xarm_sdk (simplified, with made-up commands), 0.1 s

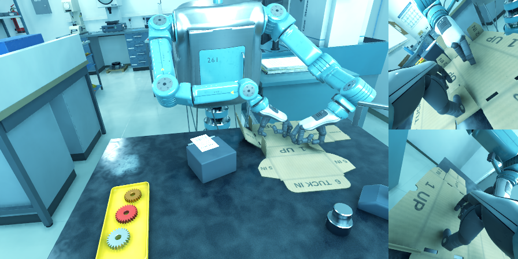R 417 126 6, 0 1 -100, 36 93 1, 36, tips 15 12 112, 15 83 114, 6 43 75. L 516 191 16, -3 -6 -100, 10 99 -7, 23, tips 16 -20 107, 17 -73 107, 6 -43 75. Base. Camera 1129 -250 477, -87 9 -48, 15 99 -8
right.set_servo_cartesian([417.3, 125.9, 6.2, 179.4, 0.0, 159.1])
right.set_gripper_position(320)
right.move_thumb(14.7, 11.9, 112.3)
right.move_index(15.2, 82.6, 114.2)
right.move_middle(6.1, 43.4, 74.7)
left.set_servo_cartesian([516.5, 190.7, 16.4, -176.2, -1.3, 174.0])
left.set_gripper_position(204)
left.move_thumb(16.2, -20.0, 106.6)
left.move_index(16.5, -72.9, 107.5)
left.move_middle(6.1, -43.3, 74.5)
base.move(0.0, 0.0, 0.0)

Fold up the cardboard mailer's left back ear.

right.set_servo_cartesian([417.2, 124.4, -7.3, 181.1, -0.1, 159.1])
right.set_gripper_position(370)
right.move_thumb(14.0, 13.5, 112.7)
right.move_index(14.3, 95.7, 117.0)
right.move_middle(6.1, 43.4, 74.8)
left.set_servo_cartesian([524.8, 224.0, 22.8, -178.9, -5.7, 174.2])
left.set_gripper_position(160)
left.move_thumb(16.2, -23.0, 106.0)
left.move_index(17.5, -68.0, 107.5)
left.move_middle(6.1, -43.3, 75.0)
base.move(0.0, -0.1, 0.0)
